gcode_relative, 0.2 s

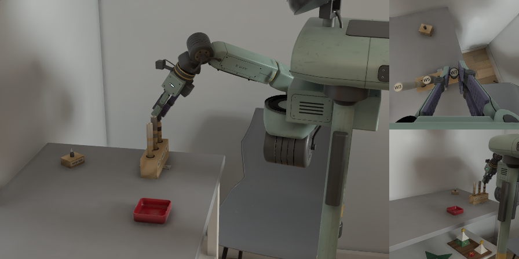R 648 -207 164, 54 -7 -84, -12 -99 0, 17. Base. Camera 65 1334 781, 27 -88 -38, -96 -29 0

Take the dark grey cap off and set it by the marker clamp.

G91 G1 X-2.6 Y0.6 Z17.8 A0.0 B0.0 C0.0 S0.0
